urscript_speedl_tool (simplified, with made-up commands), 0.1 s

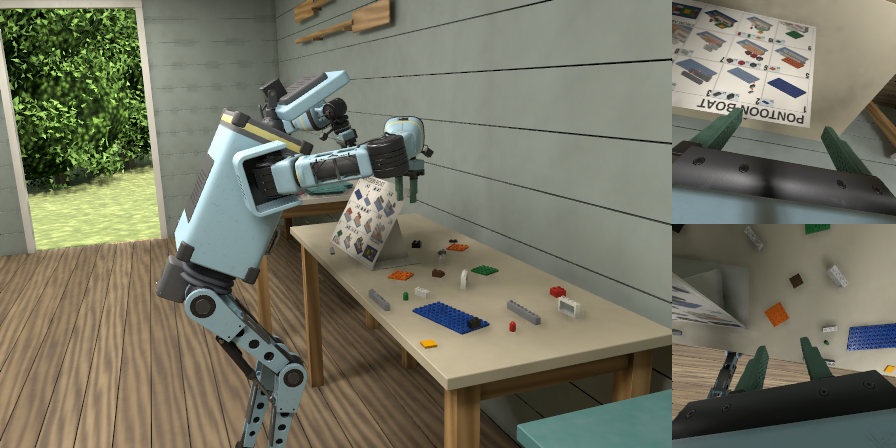R 205 352 1792, 1 100 1, 65 1 -76, 45. L 54 288 2252, 30 95 10, -29 -1 96, 110. Base. Camera 615, -1 23 97, 100 4 0

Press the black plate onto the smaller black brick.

right: speedl(in_tool([0.000, 0.000, 0.000, 0.00, 0.00, 0.00]), a=5)
right: rq_move(150)
left: speedl(in_tool([0.000, 0.000, 0.000, 0.00, 0.00, 0.00]), a=5)
left: rq_move(0)
set_base([0.168, 0.135, 0.01])
